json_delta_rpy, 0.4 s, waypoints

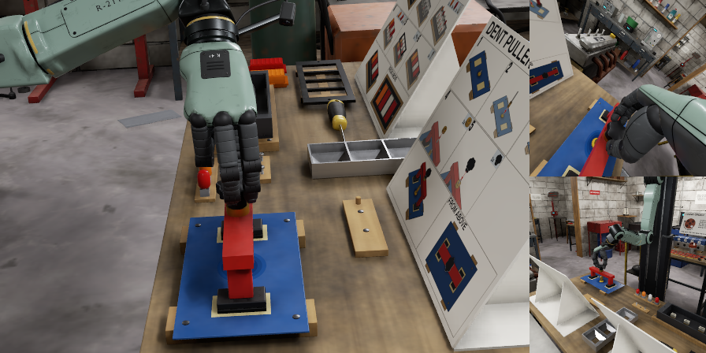R 466 -187 140, 1 -1 -100, -22 -98 0, 38, tips 18 25 148, 32 81 150, 9 85 150, -14 51 67. Camera 262 -1073 534, 24 89 -39, 96 -28 -5

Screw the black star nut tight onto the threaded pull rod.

{"arm": {"position": {"x": -4.1, "y": 1.7, "z": -0.1}, "rotation": {"roll": 0.4, "pitch": 0.4, "yaw": -7.0}, "grip": 0.21, "thumb": {"thumb_x": 12.1, "thumb_y": 29.0, "thumb_z": -8.0}, "index": {"index_x": -3.1, "index_y": -14.6, "index_z": -4.2}, "middle": {"middle_x": -1.8, "middle_y": -19.2, "middle_z": -7.0}, "ring": {"ring_x": 0.0, "ring_y": 0.0, "ring_z": -0.1}}}
